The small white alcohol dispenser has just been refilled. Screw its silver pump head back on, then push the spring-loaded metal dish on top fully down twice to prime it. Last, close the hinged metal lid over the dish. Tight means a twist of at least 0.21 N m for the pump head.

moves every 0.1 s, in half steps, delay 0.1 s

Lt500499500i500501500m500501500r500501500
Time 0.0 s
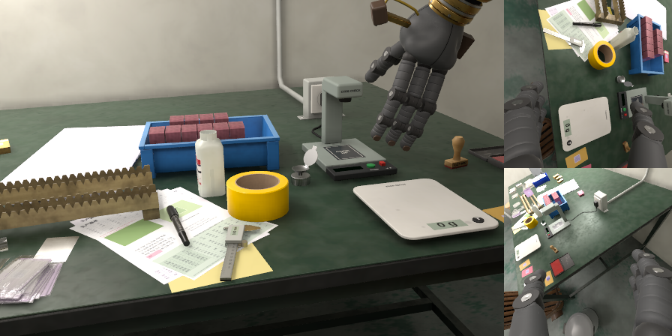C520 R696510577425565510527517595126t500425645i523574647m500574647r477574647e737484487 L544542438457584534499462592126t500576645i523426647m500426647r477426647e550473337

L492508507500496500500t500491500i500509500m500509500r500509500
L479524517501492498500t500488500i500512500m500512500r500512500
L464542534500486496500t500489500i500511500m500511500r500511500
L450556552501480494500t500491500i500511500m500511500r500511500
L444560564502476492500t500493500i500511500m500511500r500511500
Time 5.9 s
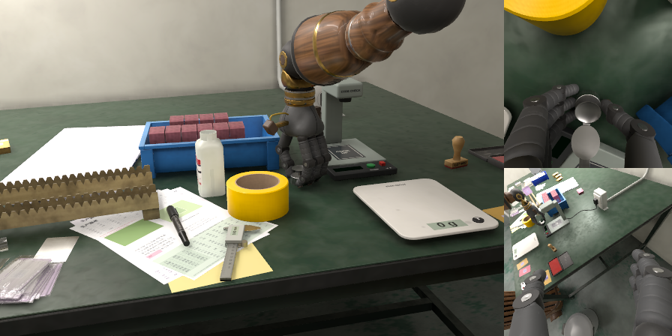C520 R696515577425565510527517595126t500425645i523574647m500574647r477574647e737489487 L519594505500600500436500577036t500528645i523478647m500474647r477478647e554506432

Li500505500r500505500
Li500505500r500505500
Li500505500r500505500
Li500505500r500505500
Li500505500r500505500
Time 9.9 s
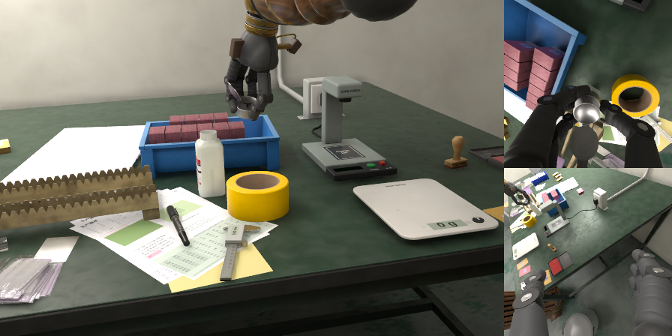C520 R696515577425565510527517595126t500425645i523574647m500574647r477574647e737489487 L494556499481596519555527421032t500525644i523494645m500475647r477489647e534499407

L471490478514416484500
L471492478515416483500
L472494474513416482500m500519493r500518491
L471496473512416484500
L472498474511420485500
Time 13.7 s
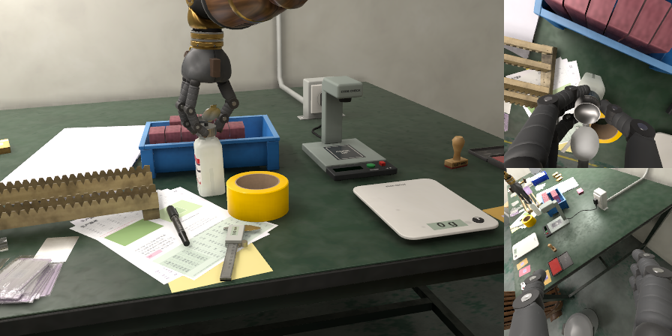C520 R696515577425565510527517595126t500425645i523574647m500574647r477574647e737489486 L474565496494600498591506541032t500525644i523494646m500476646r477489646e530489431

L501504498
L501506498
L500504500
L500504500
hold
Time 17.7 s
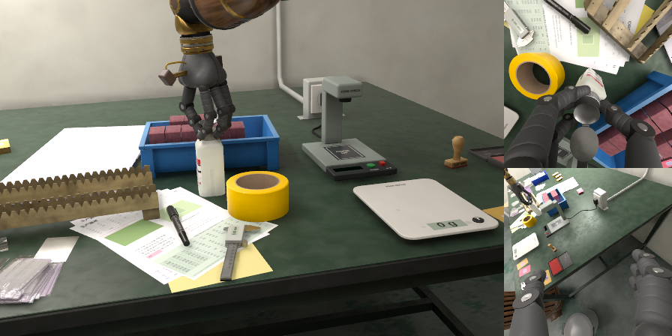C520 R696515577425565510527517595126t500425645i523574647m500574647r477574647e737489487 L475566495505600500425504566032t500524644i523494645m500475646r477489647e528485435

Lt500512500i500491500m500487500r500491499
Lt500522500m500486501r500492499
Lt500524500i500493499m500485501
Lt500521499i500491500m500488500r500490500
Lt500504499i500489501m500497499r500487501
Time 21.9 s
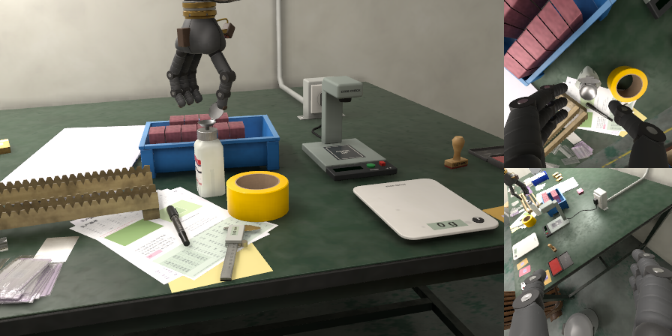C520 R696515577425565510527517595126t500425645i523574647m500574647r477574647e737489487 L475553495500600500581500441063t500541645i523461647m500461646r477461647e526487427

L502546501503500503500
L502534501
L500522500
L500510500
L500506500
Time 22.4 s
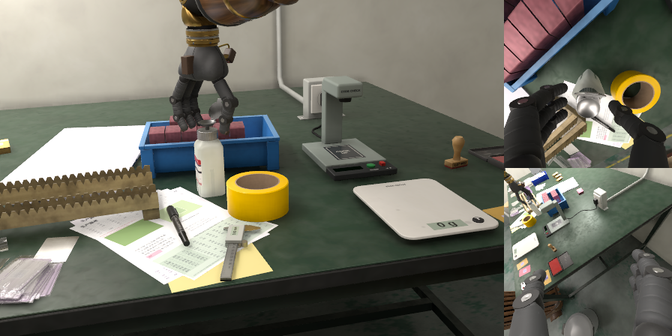C520 R696515577425565510527517595126t500425645i523574647m500574647r477574647e737489487 L475563496499600501581502442063t500541645i523461647m500461646r477461647e529489430

hold
hold
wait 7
L501500498t500497500i500503500m500503500r500503500
Lt500495500i500505500m500505500r500505500
L501500498500502500500
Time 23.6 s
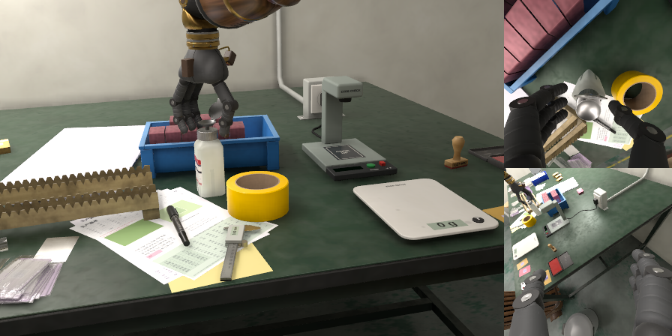C520 R696515577425565510527517595126t500425645i523574647m500574647r477574647e737489487 L475564496499600501581502442062t500541645i523461647m500461646r477461647e529489430

Lt500495500i500505500m500505500r500505500
Lt500495500i500505500m500505500r500505500
Lt500495500i500505500m500505500r500505500
Lt500495500i500505500m500505500r500505500
Lt500495500i500505500m500505500r500505500
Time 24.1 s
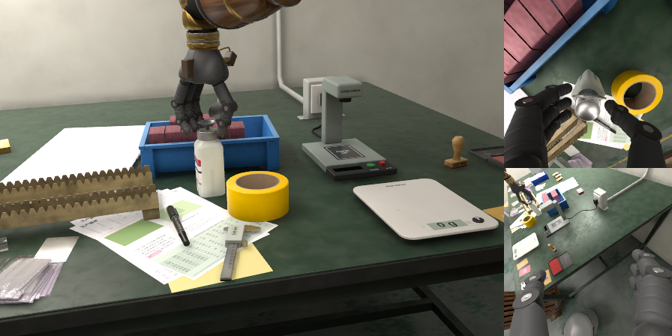C520 R696515577425565510527517595126t500425645i523574647m500574647r477574647e737489487 L475565495499600501581502441048t500534645i523468647m500468646r477468647e529489430

Lt500495500i500505500m500505500r500505500
Lt500495500i500505500m500505500r500505500
Lt500495500i500505500m500505500r500505500
Lt500495500i500505500m500501500r500505500
Lt500501500i500505500m500499500r500505500
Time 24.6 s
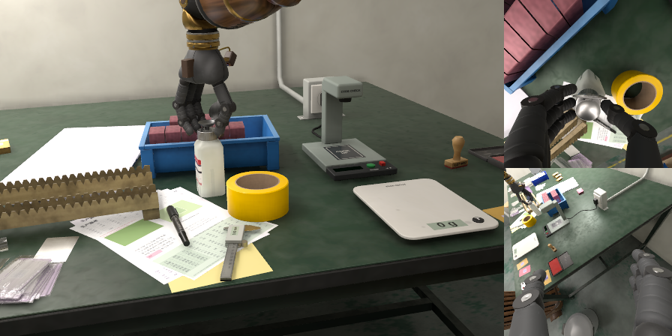C520 R696515577425565510527517595126t500425645i523574647m500574647r477574647e737489487 L475564495499600501581502441037t500528645i523475647m500474647r477475647e529489430

Lt500501500i500505500r500505500
Li500505500r500505500
Li500505500r500505500
Li500505500r500505500
Li500506500r500505500
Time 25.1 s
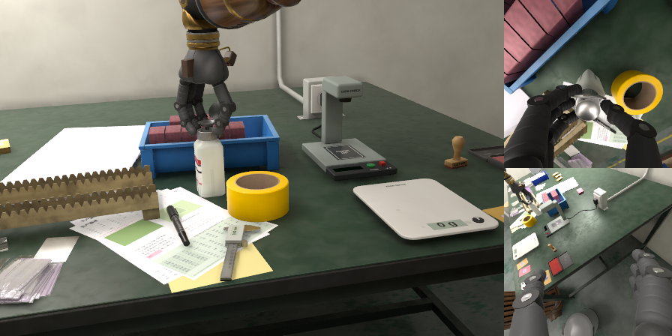C520 R696515577425565510527517595126t500425645i523574647m500574647r477574647e737489487 L475564495499600501581502441038t500529645i523482647m500473647r477483647e529489430

Li500506500r500505500
Li500506500r500505500
Li500506500r500506500
Li500506500r500506500
Li500502499r500502499
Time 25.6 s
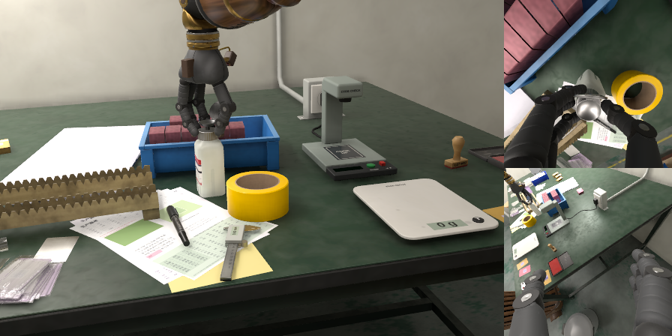C520 R696515577425565510527517595126t500425645i523574647m500574647r477574647e737489487 L475564495499600501581502441039t500529645i523489647m500473647r477487647e529489430

Lt500487497i500506497m500506499r500506497
Lt500475491i500510494m500512497r500511494
Lt500468486i500515492m500516495r500516492
Lt500471487i500514493r500517492
Lt500471488i500512495m500517495r500519492
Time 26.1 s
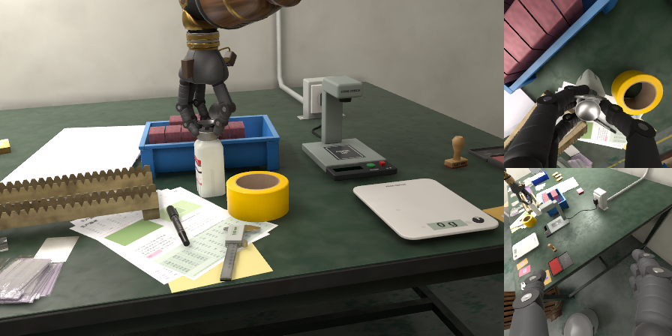C520 R695515577425565510527517595126t500425645i523574647m500574647r477574647e737489487 L475565495499600501581502441033t500526644i523494645m500475646r477489647e529489430

Lt500472488i500507498r500519491
L498502499i500505499r500520491
L497508501
L500512500500512500500
L500516500500534500500
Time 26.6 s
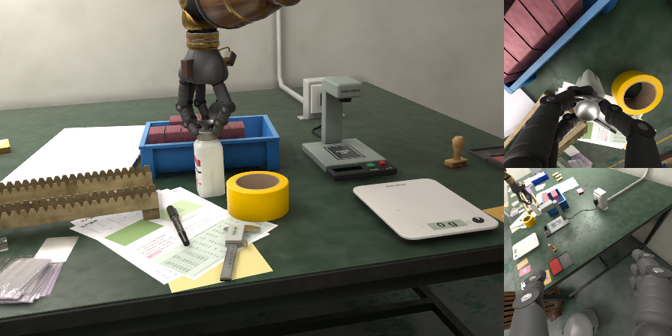C520 R696514577425565510527517595126t500425645i523574647m500574647r477574647e737489487 L475565496499600501581502441033t500525644i523498644m500475646r477489647e529489430

L500520500500556500500
L500520500500576500500i500504499m500518494
L501522498500586500500
L501522498499590497500
L501524498499592497500i500509496m500516496r500517493
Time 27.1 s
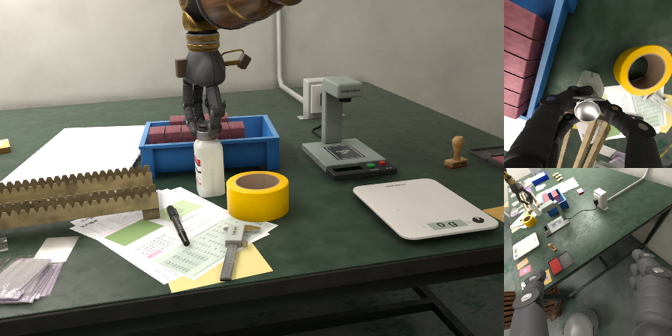C520 R696514577425565510527517595126t500425645i523574647m500574647r477574647e737489486 L475565495498600502538503408032t500525644i523498644m500475646r477489647e529489430

L500524500498592499500
L500526500498590499500
L500526500499590497500
L501528498499570497500
L502526501499536497500
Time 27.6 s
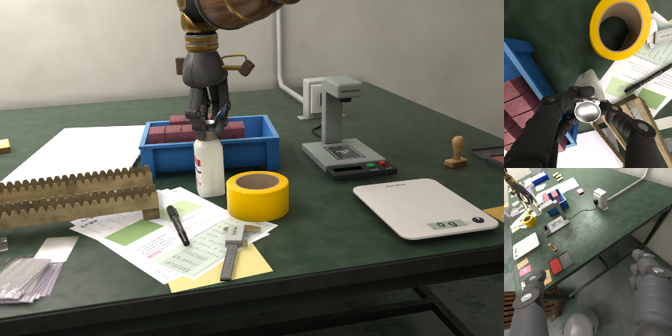C520 R696514577425565510527517595126t500425645i523574647m500574647r477574647e737489487 L475565495500600502456502410032t500525644i523500643m500475646r477489646e529488432

hold
L502526501
hold
L503530499499506497500
L503536499499514497500
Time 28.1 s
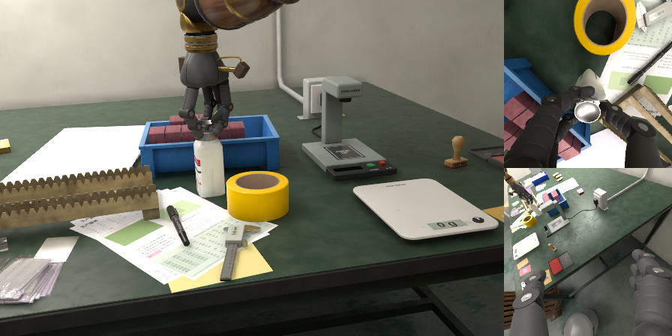C520 R696514577425565510527517595126t500425645i523574647m500574647r477574647e737489487 L475565495500600502443502418032t500525644i523500643m500475646r477489646e529488432

L503540499499524497500
L503540499499534497500
L502540501499540497500
L503538499497542497500
L503536497496542498500
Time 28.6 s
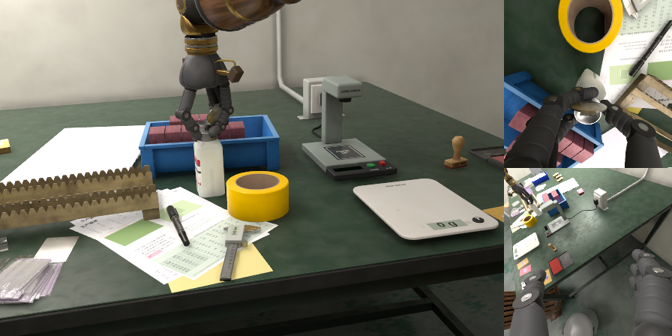C520 R697514576425565510527517595126t500425645i523574647m500574647r477574647e737489486 L474567495500600503425502434032t500525644i523506639m500476646r477491645e529487433

L503536497496542498500
L503534497496542498500
L506534496496544498500
L506534496496534498500
L506534496497518497500
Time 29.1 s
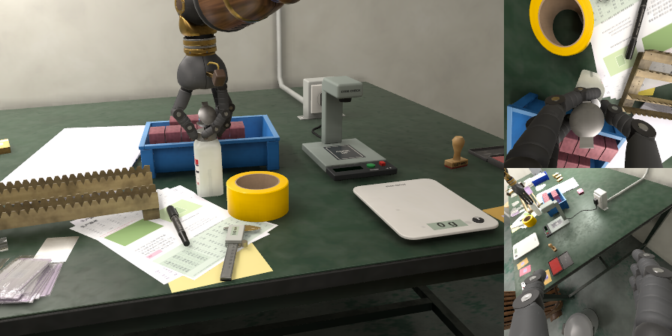C520 R696514577425565510527517595126t500425645i523574647m500574647r477574647e737489487 L474567496500600502406501467032t500525644i523508639m500475646r477492645e529487433

hold
hold
hold
L507524494495498497500
L509516495495494497500
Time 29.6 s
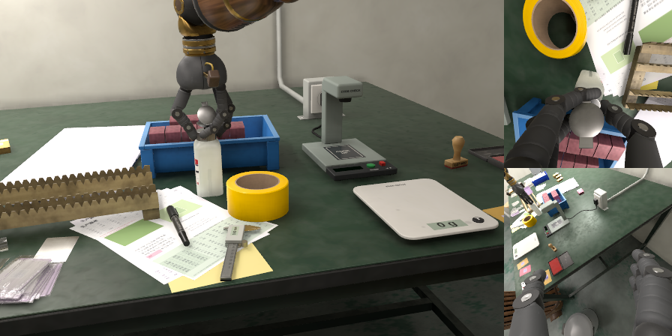C520 R696514577425565510527517595126t500425645i523574647m500574647r477574647e737489487 L474567496501600503404501473032t500525643i523509638m500475646r477492645e529487434

L507508494496496498500
L505502494
hold
L503504495
Lt500476489i500501499m500519494r500516493
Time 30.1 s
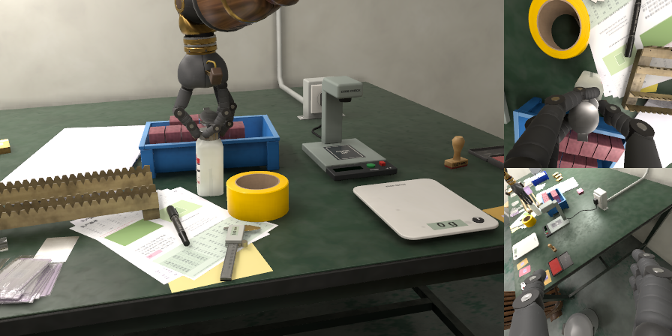C520 R696514577425565510527517595126t500425645i523574647m500574647r477574647e737489487 L475566496502600501405502470032t500522643i523507640m500473647r477491646e529488432

hold
Lt500495498i500492506m500494500r500496500
Lt500522501i500484508m500486501r500491500
Lt500523501m500485501r500493499
Lt500524500i500484507m500485499r500493498
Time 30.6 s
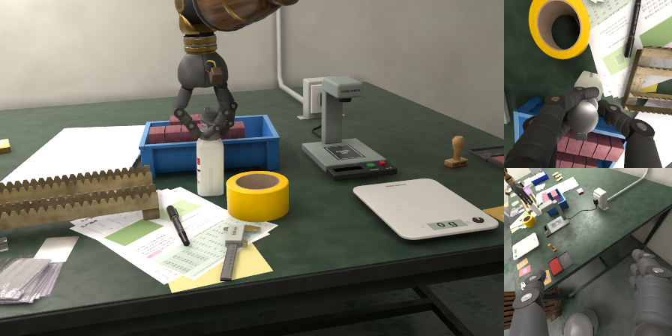C520 R696514577425565510527517595126t500425645i523574647m500574647r477574647e737489487 L475566495501600501405502470038t500524643i523506641m500468647r477487646e529488432

Lt500510499i500483507m500495499r500493498
Lt500499500i500483507m500502500r500492499
Lt500494500i500483506m500505500r500489499
Lt500493500i500483506r500487500
hold
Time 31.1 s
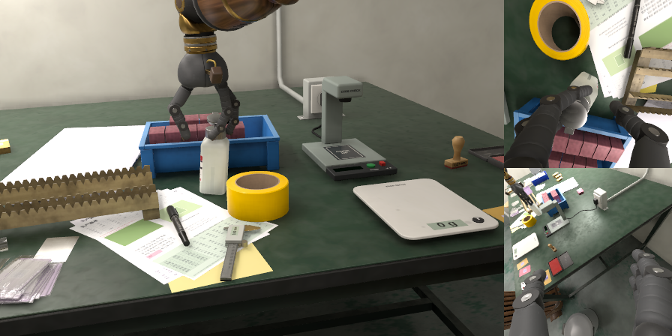C520 R696515577425565510527517595126t500425645i523574647m500574647r477574647e737489486 L475566495502600501404502470066t500541644i523496646m500458647r477470645e529488432

Li500485504m500506500r500492502
Lt500500501i500490500
Lt500502501i500493499m500501500r500499501
Lt500503501i500493498
Li500493498m500499500
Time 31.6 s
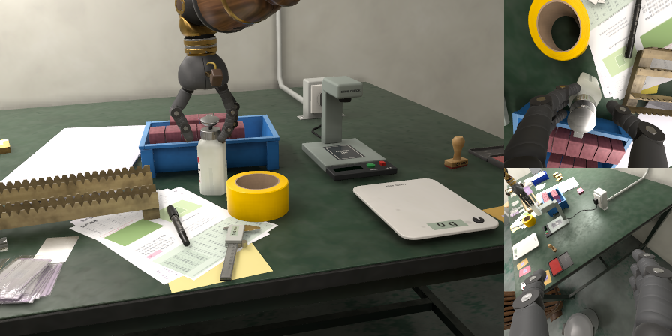C520 R695515577425565510527517595126t500425645i523574647m500574647r477574647e737489487 L475567495502600500404502470058t500538644i523478650m500462647r477460647e529488432

L500498500i500492498
L500486500500502500500i500490499
L502472501500504500500t500501500i500489499
L503460508500508500500i500491499
L502456519499510502500t500501500
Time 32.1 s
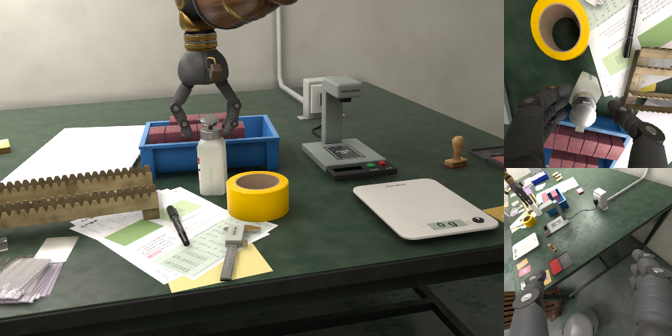C520 R695515577425565510527517595126t500425645i523574647m500574647r477574647e737489487 L475564495502600500404502472061t500540645i523466647m500461647r477460647e528488431

L498464532499510502500
L493478543500510500500
L493500548500510500500
L498518543499510502500
L501522527501508503500
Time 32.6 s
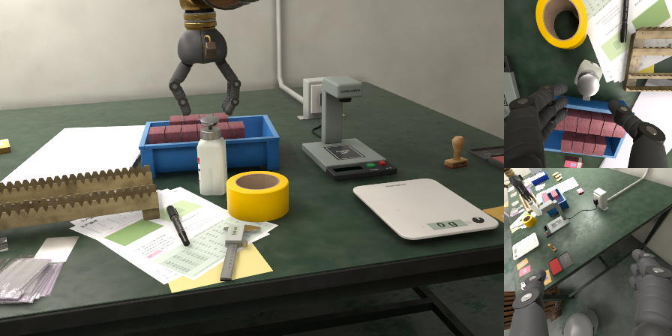C520 R696514577425565510527517595126t500425645i523574647m500574647r477574647e737489486 L474557504501600500402501481062t500540645i523461647m500461647r477460647e529483441

L499518511
L500512500500502500500
hold
hold
hold
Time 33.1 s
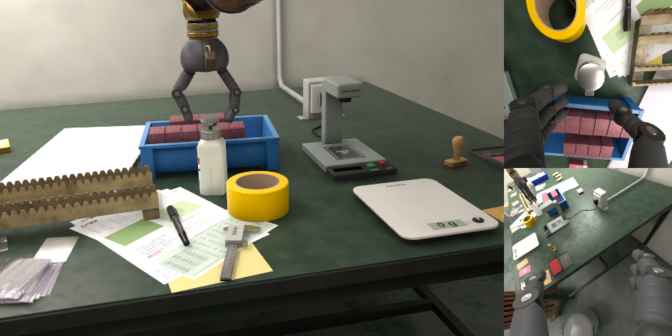C520 R696514577425565510527517595126t500425645i523574647m500574647r477574647e737489486 L474561508501600500401501485062t500540645i523461647m500461647r477460647e531478448

Lt500494500m500508499
Lt500482501m500510501
Lt500484502m500511501
Lt500484502m500511501
Lt500483500m500512500
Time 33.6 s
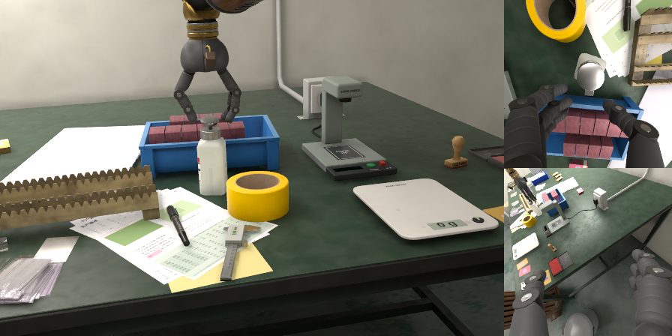C520 R696515577425565510527517595126t500425645i523574647m500574647r477574647e737489487 L474561508500600500401500485042t500529646i523461647m500469648r477460647e531478448

Lt500484499m500513499
Lt500488498m500513498
Lm500513498
Lm500512497
hold
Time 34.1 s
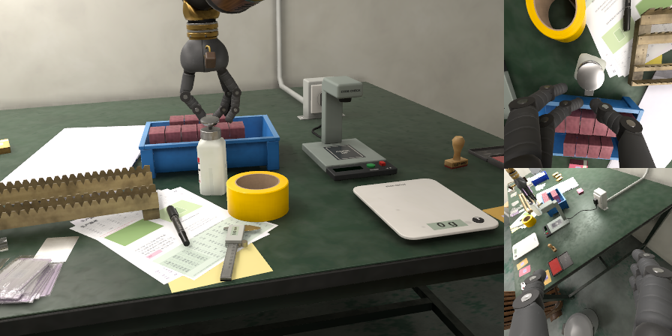C520 R696515577425565510527517595126t500425645i523574647m500574647r477574647e737489487 L474561508500600500401500485007t500511645i523461647m500487646r477460647e531478448

hold
L502502492
L505504485
L505504480
L504498482
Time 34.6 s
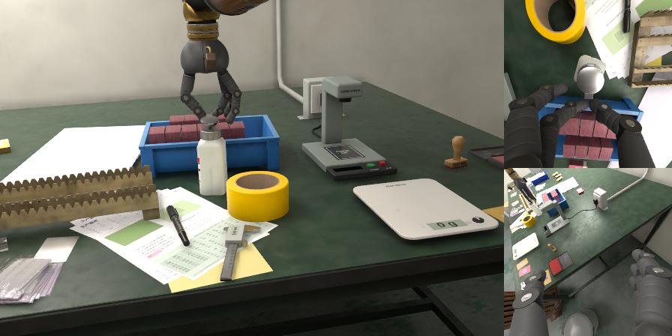C520 R696515577425565510527518595126t500425645i523574647m500574647r477574647e737489487 L475562506500600500401500485000t500510645i523461647m500494645r477460647e531480445

L502490486
L502482490
L502478490
L502476490
L502478486500500500500
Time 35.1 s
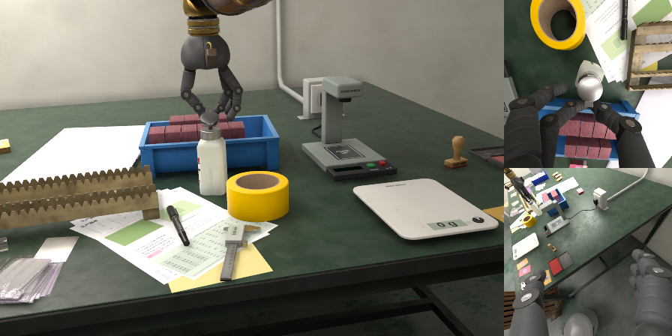C520 R696515577425565510527517595126t500425645i523574647m500574647r477574647e737489487 L475559503500600500401500485000t500510645i523461647m500494645r477460647e529485438

L502482481
L502484481
L503486484
L504490482
L503492479
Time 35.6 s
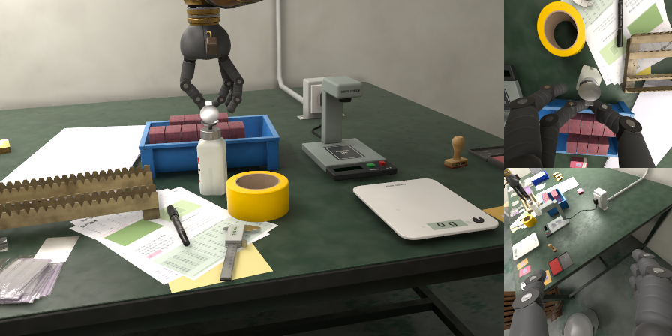C520 R696515577425565510527517595126t500425645i523574647m500574647r477574647e737489487 L476554499500600500401500485000t500510645i523461647m500494645r477460647e527487430

L504494478
L503496479
L503498479
L502500481
L502500486
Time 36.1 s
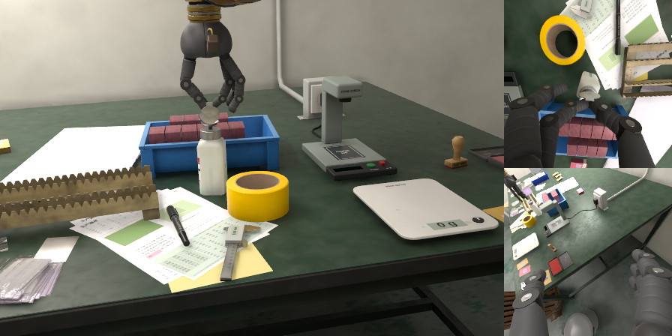C520 R696515577425565510527517595126t500425645i523574647m500574647r477574647e737489487 L477553493500600500401500485000t500510645i523461647m500494645r477460647e525489422

L501502487
L500500496
L500500504502500501500
L500504515516500503500
L499508522533500504500
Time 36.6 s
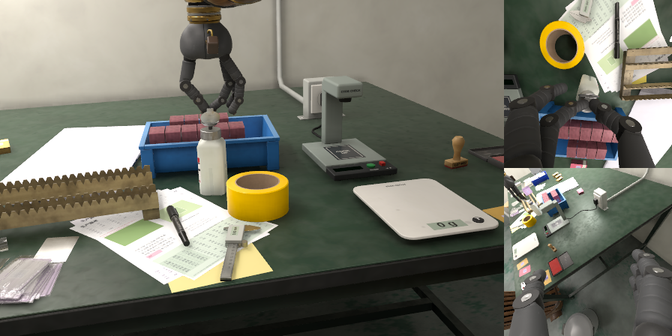C520 R696515577425565510527517595126t500425645i523574647m500574647r477574647e737489487 L477553491500600501401500485000t500510645i523461647m500494645r477460647e525489420

L499510522540500505500
L499510517537500506500
L499508511524500505500
hold
hold
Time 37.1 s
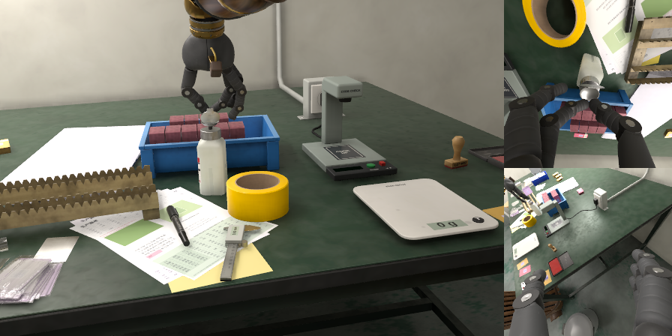C520 R695514577425565510527517595126t500425645i523574647m500574647r477574647e737489487 L477556497495596529401500485000t500510645i523461647m500494645r477460647e523490407

hold
hold
hold
hold
hold
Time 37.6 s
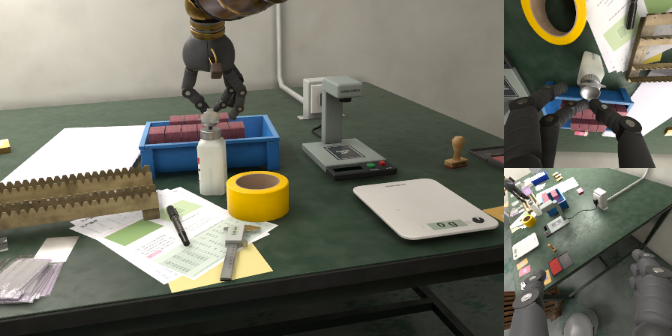C520 R696515577425565510527517595126t500425645i523574647m500574647r477574647e737489487 L477556497495595530401500485000t500510645i523461647m500494645r477460647e523489406

hold
L503506499
L504512500501502498500
L504514500
L503514499
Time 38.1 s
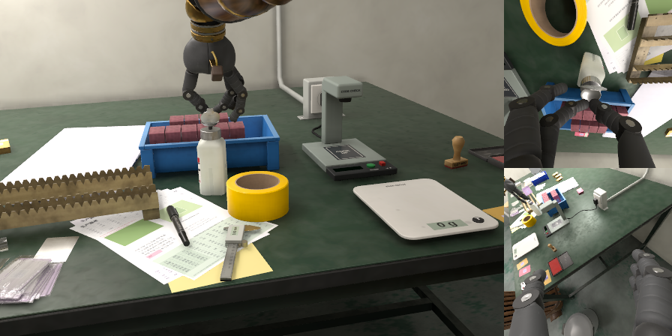C520 R696515577425565510527517595126t500425645i523574647m500574647r477574647e737489487 L477557497496595530401500486000t500510645i523461647m500494645r477460647e524490407

L501518498
L500520500
L500526500
L501528498t500500501
L503528499t500500502
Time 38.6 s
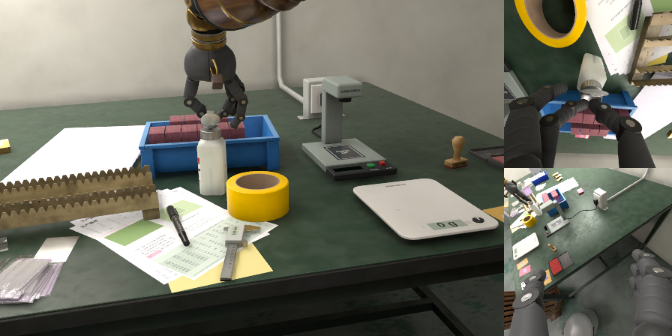C520 R696514577425565510527517595126t500425645i523574647m500574647r477574647e737489487 L477560497495595531401500486000t500509644i523461647m500494645r477460647e525491408

L503528499t500502503
Lt500503504
Lt500505505
Lt500507505
Lt500508505
